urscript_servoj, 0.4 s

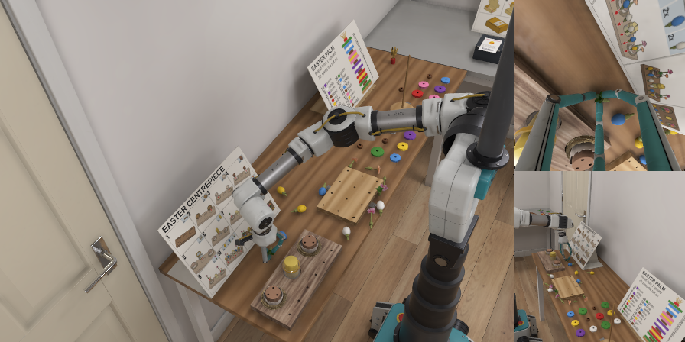R joints 78 -11 -108 53 -101 80 -46, 519 155 19, 10 -22 -97, 42 -88 24, 13, tips 0 -14 200, 12 5 199, -10 6 199. Torso joints 400. Base. Camera -103 916 1388, 45 -55 -70, -83 -55 -10
servoj([1.3618, -0.1977, -1.8902, 0.9179, -1.7687, 1.3876, -0.8095])
rq_move(236)
set_thumb([0.000, -0.014, 0.200])
set_index([0.012, 0.005, 0.199])
set_middle([-0.010, 0.006, 0.199])
set_torso([0.400])
set_base([0.000, 0.000, 0.0000])

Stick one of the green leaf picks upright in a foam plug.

rq_move(228)
set_thumb([0.000, -0.017, 0.199])
set_index([0.015, 0.007, 0.199])
set_middle([-0.013, 0.007, 0.199])
set_base([0.000, 0.000, -0.0002])
